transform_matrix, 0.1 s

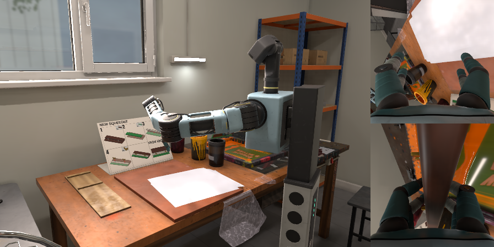R 525 -520 116, 48 10 -87, -86 25 -45, 11, tips 19 -11 130, 19 16 131, -19 15 130, -19 -12 130. L 450 139 217, -45 -35 -82, 65 51 -57, 108, tips 18 62 131, 19 -62 131, -19 -62 131, -19 62 131. Base. Camera -300 1171 574, 55 -81 -21, -82 -57 0
right matrix: -0.171 -0.860 0.480 0.525 -0.964 0.246 0.097 -0.520 -0.201 -0.447 -0.872 0.116; gripper: 0.011; thumb: 0.019 -0.011 0.130; index: 0.019 0.016 0.131; middle: -0.019 0.015 0.130; ring: -0.019 -0.012 0.130
left matrix: -0.616 0.647 -0.450 0.450 0.788 0.507 -0.350 0.139 0.002 -0.570 -0.822 0.217; gripper: 0.108; thumb: 0.018 0.062 0.131; index: 0.019 -0.062 0.131; middle: -0.019 -0.062 0.131; ring: -0.019 0.062 0.131
base: 0.000 0.000 0.000

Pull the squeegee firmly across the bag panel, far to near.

right matrix: -0.216 -0.867 0.449 0.549 -0.959 0.276 0.071 -0.542 -0.186 -0.415 -0.891 0.075; gripper: 0.000; thumb: 0.018 0.018 0.112; index: 0.019 -0.029 0.095; middle: -0.019 -0.028 0.094; ring: -0.019 0.028 0.099
left matrix: -0.615 0.646 -0.451 0.450 0.788 0.505 -0.351 0.139 0.001 -0.572 -0.820 0.217; ring: -0.019 0.062 0.132
